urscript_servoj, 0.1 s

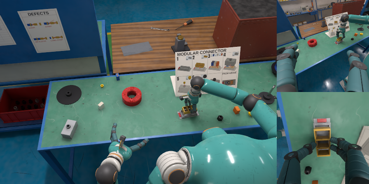R joints 75 20 -55 82 66 -100 61, 464 16 66, 1 1 -100, 99 14 1, 34, tips 0 -26 145, 12 26 146, -12 26 146. L joints -26 39 100 143 -52 88 -108, 165 393 353, 83 -38 -40, -46 -88 -13, 126, tips 0 75 145, 12 -74 147, -12 -74 147. Torso joints 481. Base. Camera -307 383 1221, 63 -4 -78, -9 -100 -2
servoj([1.3120, 0.3521, -0.9637, 1.4359, 1.1444, -1.7530, 1.0693]) # right
rq_move(186) # right
set_thumb([0.000, -0.026, 0.145]) # right
set_index([0.012, 0.026, 0.146]) # right
set_middle([-0.012, 0.026, 0.146]) # right
servoj([-0.4474, 0.6822, 1.7511, 2.4886, -0.9162, 1.5430, -1.8845]) # left
rq_move(0) # left
set_thumb([0.000, 0.075, 0.145]) # left
set_index([0.012, -0.074, 0.147]) # left
set_middle([-0.012, -0.074, 0.147]) # left
set_torso([0.481])
set_base([0.000, 0.000, 0.0000])

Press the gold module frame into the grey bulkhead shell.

servoj([1.3112, 0.3512, -0.9643, 1.4355, 1.1429, -1.7535, 1.0728]) # right
rq_move(216) # right
set_thumb([0.000, -0.005, 0.137]) # right
set_index([0.012, 0.009, 0.141]) # right
set_middle([-0.012, 0.009, 0.141]) # right
